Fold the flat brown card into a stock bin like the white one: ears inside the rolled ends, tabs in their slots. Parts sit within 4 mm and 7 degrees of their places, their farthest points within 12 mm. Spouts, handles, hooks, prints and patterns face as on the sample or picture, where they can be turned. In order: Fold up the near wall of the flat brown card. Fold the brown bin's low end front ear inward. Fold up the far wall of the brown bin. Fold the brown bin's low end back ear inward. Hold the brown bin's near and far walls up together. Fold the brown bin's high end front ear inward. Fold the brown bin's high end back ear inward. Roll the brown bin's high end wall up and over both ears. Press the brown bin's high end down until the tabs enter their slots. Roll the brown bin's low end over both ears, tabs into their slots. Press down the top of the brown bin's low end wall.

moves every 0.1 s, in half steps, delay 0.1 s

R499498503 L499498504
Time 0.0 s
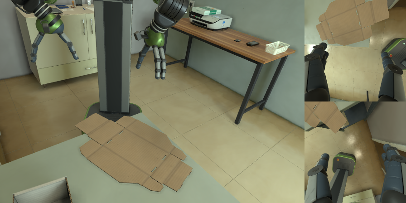C534 R409586443505599486405500468126t500425646i512574647m488574647e386538532 L499586431491596474445517582126t500575645i512426647m488426647e502520517

Lt500502499i500498499m500498499
Lt500510495i500490495m500490495
Lt500520488i500480489m500480489
Lt500524484i500476485m500476485
Lt500519486i500481486m500481486
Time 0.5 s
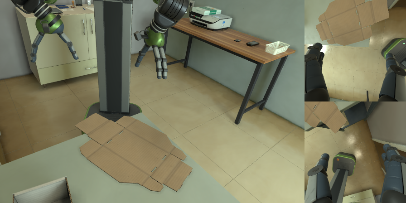C534 R409586443505599486405500468126t500425646i512574647m488574647e386537532 L499586431491596474445517582126t500593635i512409638m488409638e502520517

Li500489491m500489491
Lt500504496
hold
hold
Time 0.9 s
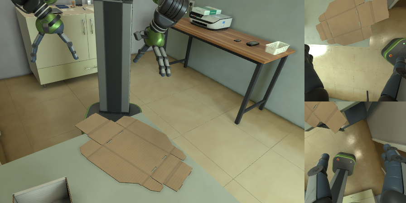C534 R409586443505599486405500468126t500425646i512574647m488574647e386537532 L499586431491596474445517582126t500603627i512398629m488398629e502520517

Rt500498499i500503499m500503499
Rt500490495i500510495m500510495
Rt500480488i500520488m500520488
Rt500476483i500524484m500524484
Rt500481486i500520486m500520486
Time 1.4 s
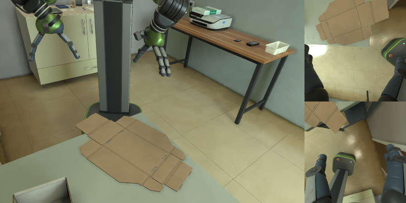C534 R409586443505599486405500468126t500412638i512587640m488587640e386537532 L499586431491596474445517582126t500603627i512398629m488398629e502520517

hold
hold
hold
R500500506498498501500t500501500i500499500m500499500 L497500505498502501500t500499501i500501501m500501501
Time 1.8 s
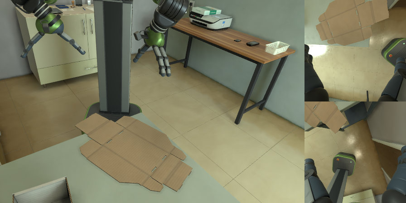C534 R409586443505599486405500468126t500397627i512602629m488602629e386537532 L499586431491596474445517582126t500603627i512398629m488398629e502520517

R498508520492486503500t500502501i500499501m500499501 L494508515494506500500t500498501
R496516537487472504500t500505504i500496503m500496503 L487520525487514498500t500495504i500504503m500504503
R494520551481462506500t500506504i500494504m500494504 L485526537480518498500t500495503i500505503m500505503
R493520555479458505500t500510507i500490506m500490506 L483528542478520499500t500491506i500509505m500509505
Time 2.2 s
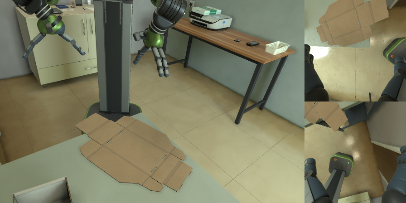C534 R409589447505598480410496456126t500402630i512598632m488598632e385541537 L497589433490594469451522584126t500599630i512402631m488402631e501527522

R491520556477458506500t500503502i500500499m500500499 L482526546478520499500t500497503i500500499m500500499
R491522554477458506500t500505503i500496502m500496502 L481526549480522498500t500493505i500504503m500504503
R493520553477458508500t500502501 L482524553480522498500t500497502i500503502m500503502
R493518553479456507500t500510507i500488508m500488508 L483522554480522498500t500492505i500512508m500512508
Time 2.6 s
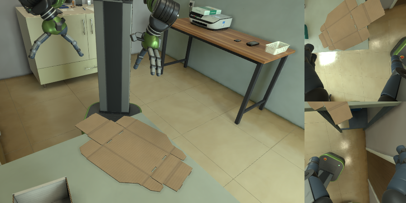C534 R408592456508595468424485437126t500408634i512593634m488593634e385547548 L494594441486590459462533586126t500592635i512407634m488407634e499537535

R493516553479456507500t500512508i500488508m500488508 L482518559480522498500t500487508
R491514554479456507500t500512508i500487509m500487509 L481516561480522496500t500487508i500511507m500511507
R491510554479458507500t500510506i500489507m500489507 L482512565480522496500t500489507i500512508m500512508
R493508555479458507500t500505503i500496502m500496502 L481510568482522496500t500490504i500512506m500512506
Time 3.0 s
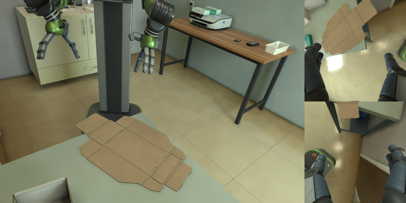C534 R406595464514590459443474422126t500421643i512579644m488579644e384551559 L491597450482585451474544586126t500579643i512419643m488419643e497546549

R493508553479458507500t500516506i500488505m500488505 L482508572482524496500t500490502i500512504m500512504
R493506553479458507500t500502501i500497501m500497501 L482506572482524496500t500489501i500513502m500513502
R490504552479458507500t500511504i500490504m500490504 L483504575482524496500t500488500i500513500m500513500
R491502554477458508500t500495498i500502500m500502500 L481500576482522496500t500488500i500511500m500511500
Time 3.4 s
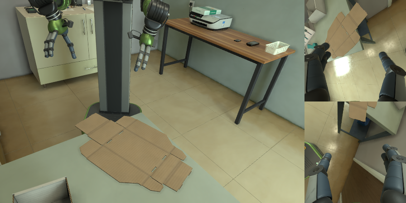C534 R405596473521586453465461415125t500429647i512572647m488572647e383553570 L488598462476580445487554583112t500565646i512436647m488436647e495551564

R491500554477456508500i500502500m500502500 L483498580483524493500t500489500i500511500m500511500
R491500554477456506500 L483494582483524493500t500496501i500503501m500503501
R492496551479458505500t500497499 L484492584483524493500t500486501i500511501m500511501
R492496551479458507500 L484490584483524493500t500494500i500506500m500506500
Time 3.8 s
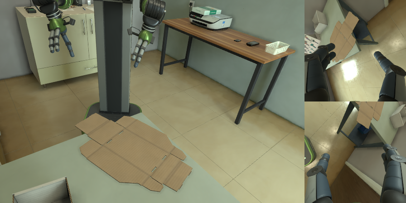C534 R404596482531580448489449415126t500426645i512574647m488574647e383554581 L485597476471575440500562578092t500554646i512445648m488445648e494554581

R492492551479458507500 L484486584483524493500t500491499i500509499m500509499
R492492551477458508500 L485484585483524493500t500491499i500509499m500509499
R492490551477458508500 L485480587485524492500t500490499i500510499m500510499
R492488551477456508500 L485478587485524492500t500490500i500512500m500512500
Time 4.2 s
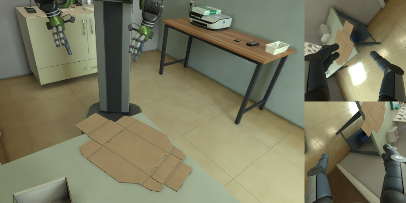C534 R403595490541574447512438422126t500425645i512574647m488574647e383554591 L482595490466570438514569571068t500542646i512457647m488457647e493554598

R490484552479456507500 L487476585485524492500t500495500i500505500m500505500
R490484552479458507500 L488476584485522492500t500496500i500505500m500505500
R492482551479458507500 L489474580485522492500t500496500
R493482549479458507500 L492474575487520492500t500490498i500507499m500507499
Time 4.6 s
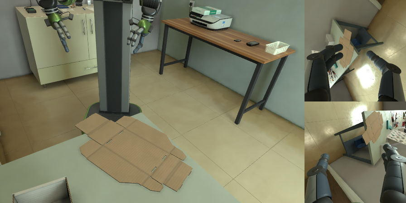C534 R401592499551570450532430436126t500425645i512574647m488574647e384553600 L479590504460567437526574562055t500536645i512464647m488464647e492551614

R493478549479460505500 L491474568489520491500t500498500i500502500m500502500
R493478547479462505500 L491476562489518493500t500502500
R492478545481462506500 L494482544492512494500
R493480542483464506500
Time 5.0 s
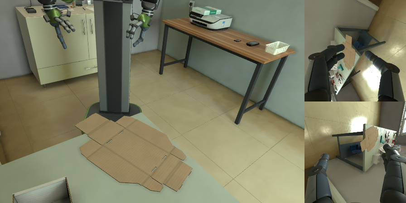C534 R400588507560566455548425455126t500425645i512574647m488574647e386552608 L478586514457564437536577554051t500534645i512466646m488466646e491547625

R495484529487474504500
hold
hold
hold
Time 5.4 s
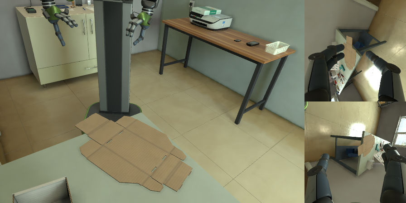C534 R400586510564564458554423465126t500425645i512574647m488574647e387551611 L478586515457564437536577553051t500535645i512466647m488466647e491547627

hold
hold
B501501499
B502505497
B505510494
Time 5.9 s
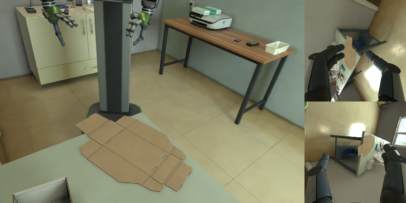C534 R400586510564564458554423465126t500425645i512574647m488574647e388551611 L478586515457564437536577553051t500535645i512466647m488466647e492547626

B508516491
B511521488
B514526485
B517530482
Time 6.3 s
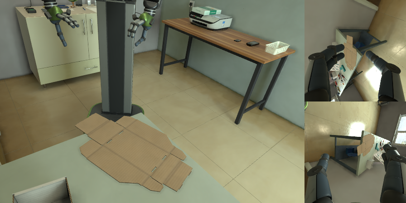C534 R404586508563564456552423463126t500425645i512574647m488574647e396551609 L482586511455564438538577552051t500535645i512466647m488466647e501547620

B519535479
B521540477
B524544474
B526547472
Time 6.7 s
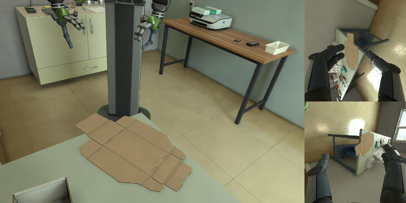C534 R413586502560564452550423460126t500425645i512574647m488574647e413551603 L491586500451564441541577549051t500535645i512466647m488466647e519547607

B528551469
B530554468
B532557466
B533559465
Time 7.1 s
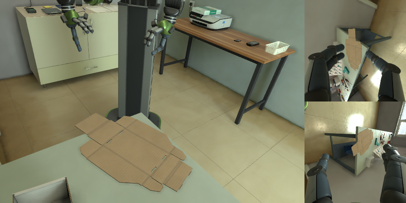C534 R426586493555564447546423456126t500425645i512574647m488574647e436551593 L504586483446564446546577545051t500535645i512466647m488466647e541547587

B534562463
B535563462
B536564461
B537565461
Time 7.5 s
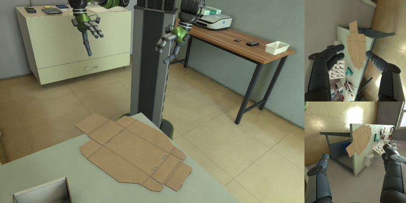C534 R440586480549564441541423451126t500425645i512574647m488574647e461551578 L516586462440564452550577540051t500535645i512466647m488466647e565547561

B537566461
B537566461
B537565461
B537564461
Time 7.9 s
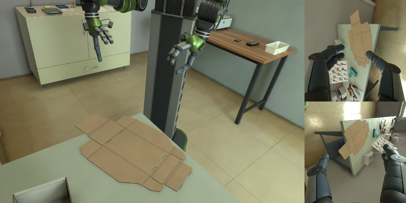C534 R454586465542564436535423446126t500425645i512574647m488574647e485551560 L527586438435564459555577534051t500535645i512466647m488466647e587547530

B535563462
B534561463
B533559465
B532557466
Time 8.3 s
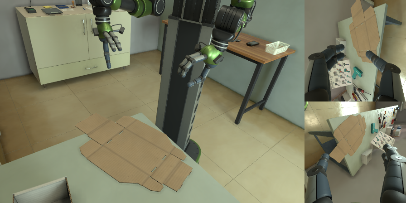C534 R464586449534564431529423443126t500425645i512574647m488574647e506551540 L534586414431564467558577527051t500535645i512466647m488466647e604547500

B530554468
B528551470
B526547472
B523544474
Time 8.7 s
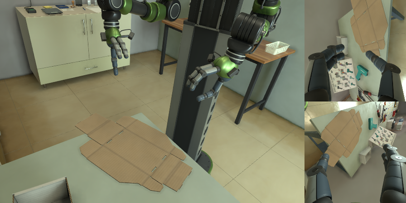C534 R472586434527564429523423440126t500425645i512574647m488574647e522551522 L539586393428564474560577522051t500535645i512466647m488466647e615547473

B521539476
B519535479
B517530482
B513525485
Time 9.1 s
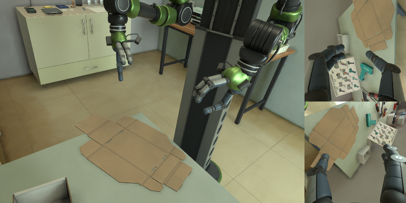C534 R477586424523564427519423439126t500425645i512574647m488574647e532551509 L540586378426564479562577518051t500535645i512466647m488466647e622547454

B510520488
B508515491
B506510494
hold
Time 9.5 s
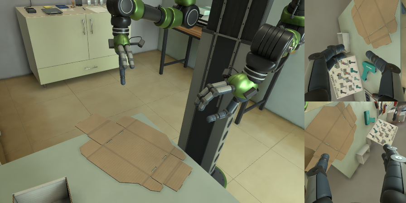C534 R479586419520564426517423438126t500425645i512574647m488574647e536551503 L541586371426564481562577516051t500535645i512466647m488466647e624547445

hold
hold
hold
hold
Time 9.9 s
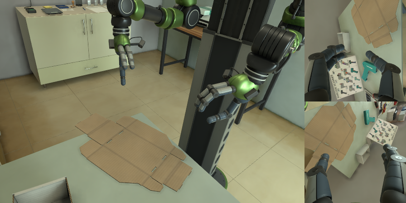C534 R479586419520564426517423438126t500425645i512574647m488574647e536551503 L540586371426564481562577515051t500535645i512466647m488466647e624547445

hold
R497522491511490507500 L489522523504498501500
R492544482522482514500 L474544549508498499500
R488560477528474520500 L463562572512498498500
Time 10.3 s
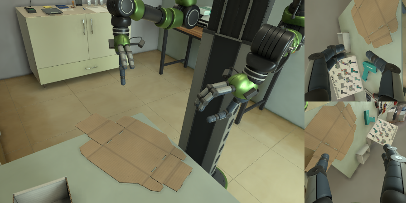C534 R478588418521567428520425436126t500425645i512574647m488574647e533552502 L539588372426564482562577517051t500535645i512466647m488466647e627546444

R485564475531472523500 L459566577513498500500
R485564475531470523500 L459566577513496500500
R487566473533470523500 L461566577513496500500
R488566472533472523500 L461566577513496500500
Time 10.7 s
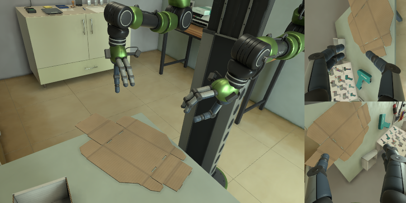C534 R476599414522581445540441430126t500425645i512574647m488574647e525554497 L532599385426566485562575523052t500535645i512466647m488466647e634546437

R488566472533472523500 L461568577513498500500
R489564474531472523500 L461568577513498500500
R487564475531470523500 L461566577513498500500
R487566475531470523500 L462562574513498500500
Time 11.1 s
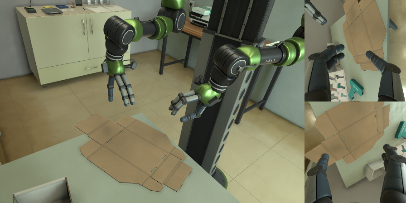C534 R474611410518592465559462429126t500425645i512574647m488574647e518554490 L525611398427567488562573530052t500535645i512466647m488466647e635547426

R487566475531472523500 L465560571513498500500
R490566476531472523500 L468554562513498500500
R490562478530474521500 L476546553510498499500
R491558480528474520500 L482528536
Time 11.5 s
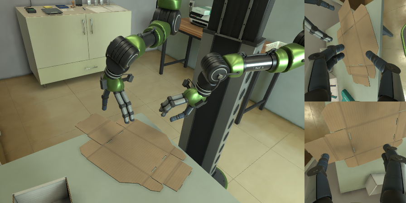C534 R471623406509599486574484435126t500425645i512574647m488574647e513554480 L519621409427568491561570536052t500535645i512466647m488466647e631549419

R494550481525478519500
R496534487517484513500
hold
R500504500
